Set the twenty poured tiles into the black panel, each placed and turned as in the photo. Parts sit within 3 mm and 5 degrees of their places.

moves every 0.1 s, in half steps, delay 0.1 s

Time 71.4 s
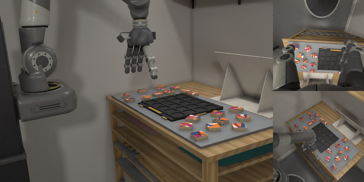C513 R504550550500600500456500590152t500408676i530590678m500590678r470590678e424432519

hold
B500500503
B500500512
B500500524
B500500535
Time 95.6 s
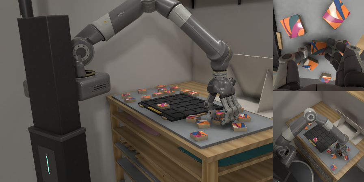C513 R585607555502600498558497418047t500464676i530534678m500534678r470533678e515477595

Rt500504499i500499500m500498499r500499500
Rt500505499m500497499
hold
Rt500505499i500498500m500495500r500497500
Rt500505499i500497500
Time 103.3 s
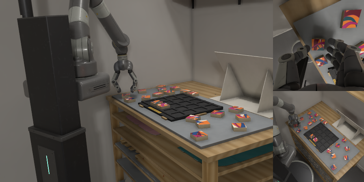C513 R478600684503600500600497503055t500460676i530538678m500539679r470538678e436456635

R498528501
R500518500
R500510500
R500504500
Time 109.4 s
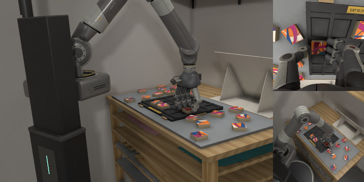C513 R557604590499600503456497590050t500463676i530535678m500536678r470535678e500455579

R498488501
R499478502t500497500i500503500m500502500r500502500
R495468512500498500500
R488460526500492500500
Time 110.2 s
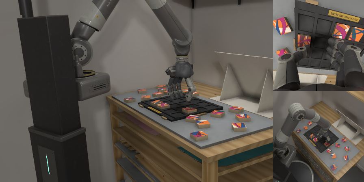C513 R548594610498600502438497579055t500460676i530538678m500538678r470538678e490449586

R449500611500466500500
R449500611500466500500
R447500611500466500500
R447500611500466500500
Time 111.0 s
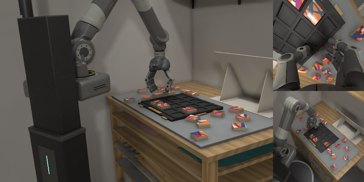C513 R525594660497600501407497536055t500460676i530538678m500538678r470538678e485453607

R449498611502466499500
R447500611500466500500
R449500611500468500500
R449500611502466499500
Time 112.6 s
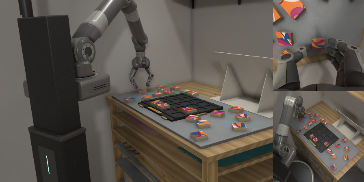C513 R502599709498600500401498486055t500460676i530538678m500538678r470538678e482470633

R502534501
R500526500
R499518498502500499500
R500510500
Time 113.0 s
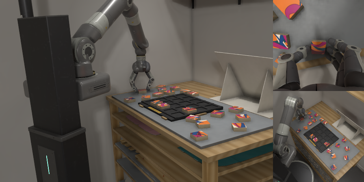C513 R503606709497600500401497487055t500460676i530538678m500538678r470538678e484474636

R500504500
hold
hold
Rt500505500i500495500m500495500r500495500
hold
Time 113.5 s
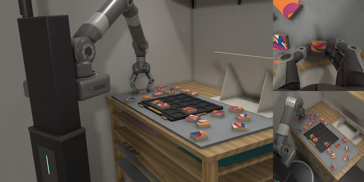C513 R503607709497600500401497487055t500460676i530538678m500538678r470538678e484475636

Rt500505500i500495500m500495500
Rt500501500i500499500m500499500r500500501
Rt500503499i500499499m500498499r500499500
Rt500506499i500498499m500496499r500498500
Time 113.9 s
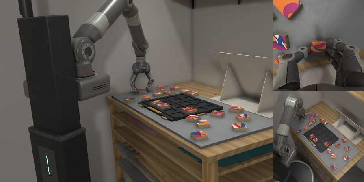C513 R503607709497600500401497487048t500463676i530534678m500535678r470534678e484475636

hold
Ri500497500r500497499
Rt500505499m500495499
Ri500497500
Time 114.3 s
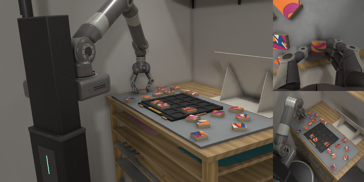C513 R503607709497600500401497487046t500465676i530533678m500534678r470533678e484475636

hold
R500494500
R500484500
R502472493500502500500
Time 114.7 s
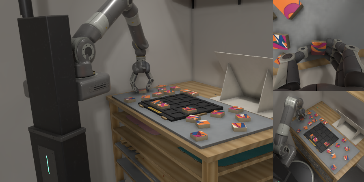C513 R503605709497600500401497487046t500465676i530533678m500534678r470533678e483474635

R506464484500506500500
R520460458500516500500
R535462422500532500500
R546470399500542500500e497446443
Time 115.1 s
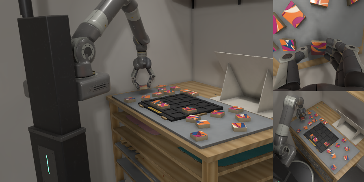C513 R507597699498600501400498501046t500465676i530533678m500534678r470533678e483465627

R550480394498542501500e498452445
R549490396498542501500e501462448
R548496394498544501500e503468450
R550498392500544500500e504474451
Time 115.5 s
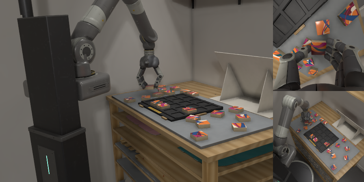C513 R518594675498600501406498534046t500465676i530533678m500534678r470533678e483455615

R550500394500542500500
R548500394498542501500
R546500395498542501500
R548500394498544501500
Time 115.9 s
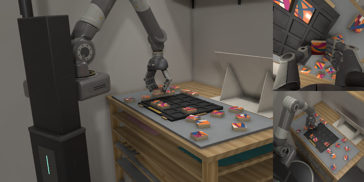C513 R527594654499600502420498560046t500465676i530533678m500534678r470533678e483452607

R548500394498544501500
R549502396500542500500
R548510394500542500500
R540518415498534499500
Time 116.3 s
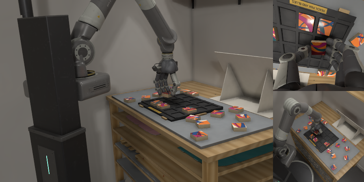C513 R540595627499600503448497585046t500465676i530533678m500534678r470533678e487449595

R523524448498520499500
R509526479498510501500
R502524493
R502520499
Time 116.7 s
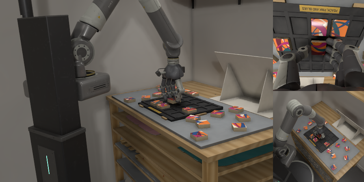C513 R543601620499600502457498590046t500465676i530532678m500534678r470533678e491452594

R501516502
R499510502
R498508501
hold
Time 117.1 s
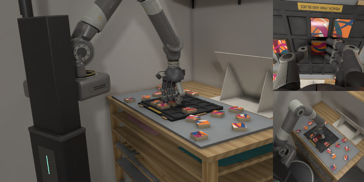C513 R543604620499600501457498590046t500465676i530532678m500534678r470533678e493453595

R500500500502500499500
hold
hold
hold
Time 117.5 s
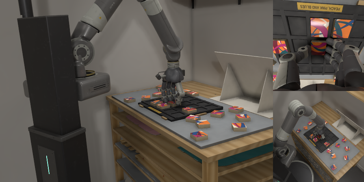C513 R543604620499600502457498590046t500465676i530532678m500534678r470533678e493453595

Rt500503500i500498500m500498500r500499500
Rt500500499i500499500m500499500r500499500
Rt500498500i500502500m500502500r500502500
Rt500498500i500503500m500503500r500503500
hold
Rt500499500m500501500
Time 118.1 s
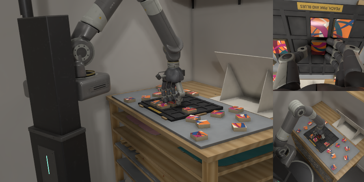C513 R543604620499600502457498590050t500463676i530534678m500536678r470535678e493453595

R500496500t500499500i500502500
R500486500
R495472503500502500500t500497500i500503500m500502500r500503500
R489460513500504500500
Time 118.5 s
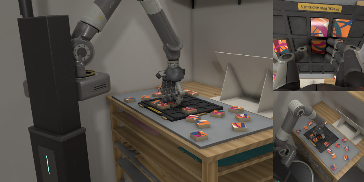C513 R543600621500600502458498591052t500462676i530537678m500537678r470536678e490451594

R472462536500510500500
R448476568500520500500
R432488588498528501500
R428494596498530501500e455496555
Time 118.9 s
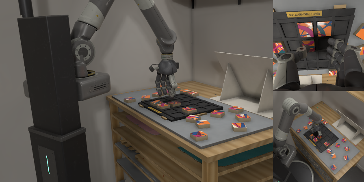C513 R532594634500600502471498596055t500460676i530538678m500538678r470538678e481447600

R430498593501528502500e456500553
R430500593502528501500
R430502593502528499500
R428506594500528500500
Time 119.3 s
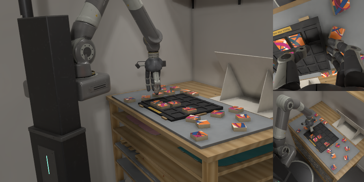C513 R517594655500600502493498600055t500460676i530538678m500538678r470539678e471448611

R441512576501522502500
R466520544502514501500
R486520518
R495514505500502500500
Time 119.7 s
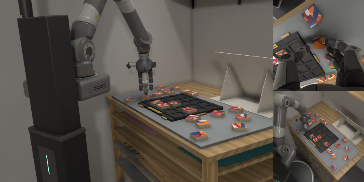C513 R508598667500600503505497600055t500460676i530538678m500538678r470539678e468451619

R498508501
hold
hold
hold
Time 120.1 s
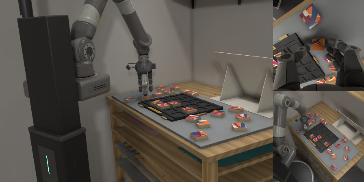C513 R508599667500600502506498600055t500460676i530538678m500538678r470539678e468451620

hold
R500514500
R500528500
R501532502
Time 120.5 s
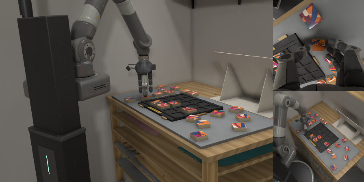C513 R507602667500600502506498600056t500460676i530538678m500538678r470539678e469453622

R501526502
R500518500502500499500
R500510500
R499506498
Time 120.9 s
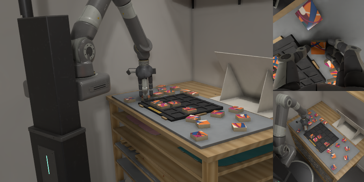C513 R507607667500600503506497600056t500460676i530538678m500538678r470539678e471455623

hold
hold
Rt500504500i500496500m500496500r500496500
Rt500505500i500495500m500495500r500495500
Ri500495500m500495500
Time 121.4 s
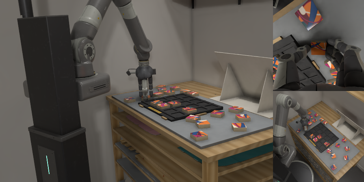C513 R507607667500600503506497600051t500462676i530536678m500536678r470536678e472455624

Rt500505500i500496500m500496500r500495500
Rt500503500i500499500m500498500r500499500
Rt500505499i500498499m500497499r500499500
hold
Rt500506498i500497499m500495499r500497499
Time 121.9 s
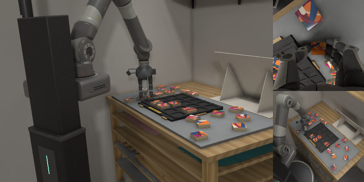C513 R507607667500600503506497600047t500464676i530533678m500534678r470534678e472455624

Rt500506499
hold
Ri500497500
R500498500r500498500
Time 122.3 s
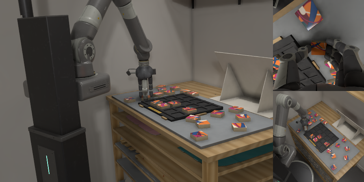C513 R507607667500600503506497600046t500465676i530533678m500534678r470533678e472455624

R500488500
R502478499
R511468493500498500500
R522460482500496500500
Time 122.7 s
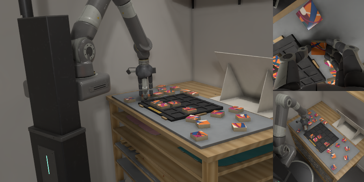C513 R508605667500600503506497600046t500465676i530532678m500534678r470533678e471454622

R553460457500490500500
R583466437500484500500
R596478427500484500500
R598486424498484501500
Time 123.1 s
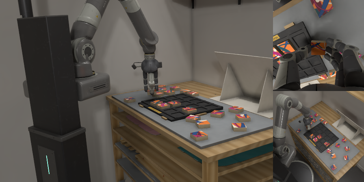C513 R522596656501600503496497600046t500465676i530532678m500534678r470533678e476450611

R595492427498482501500
R595498427500482500500
R596500425500484500500e550516468
R596500425499484498500e548518471
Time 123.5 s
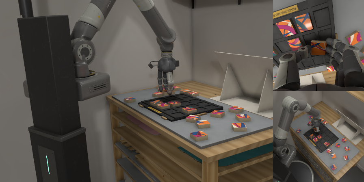C513 R543594639499600503483497598046t500465676i530532678m500534678r470533678e488452602

R595500427499484498500e549520466
R594500425499484498500e550526464
R596500425501482498500e550530462
R596500427499482498500
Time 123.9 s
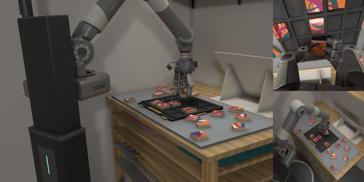C513 R564594622500600503470497595046t500465676i530532678m500534678r470533678e499458594

R595506427499484498500
R589514431500484500500
R561522451500490500500
R533526475499496498500
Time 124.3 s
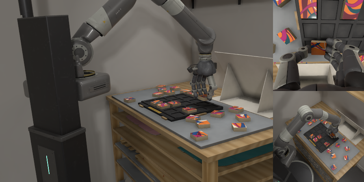C513 R583596608499600503459497591046t500465676i530532678m500534678r470533678e508465588

R511526493
R502522499
R500518500
R498514501
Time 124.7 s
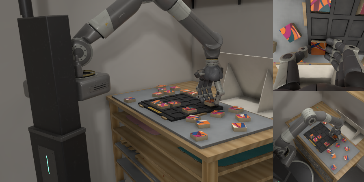C513 R587602605499600503457497590046t500465676i530532678m500534678r470533678e513470586

R499508502502498499500
R499504502
hold
R500500500
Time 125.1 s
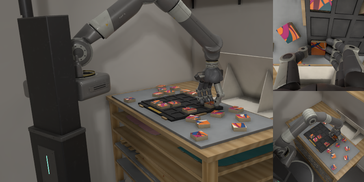C513 R587604605499600504456497590046t500465676i530532678m500534678r470533678e513471586

hold
hold
Rt500504499i500498500m500497500
Rt500501500i500499500m500499500r500499500
Rt500499500i500501500m500501500r500501500
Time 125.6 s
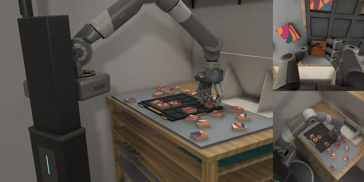C513 R587604605499600504456497590046t500465676i530532678m500534678r470533678e513471586

Rt500498500i500502500m500502500r500502500
Rt500498500i500503500m500503500r500503500
Rt500498500
Ri500502500m500501500
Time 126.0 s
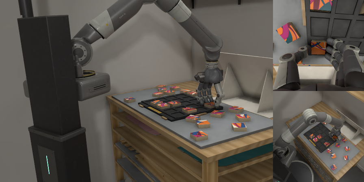C513 R587604605499600504456497590052t500462676i530535678m500537678r470536678e513471586

hold
R500498500
R500490500
R499478498500502500500t500498500i500503500m500502500r500503500
R496466493500508500500
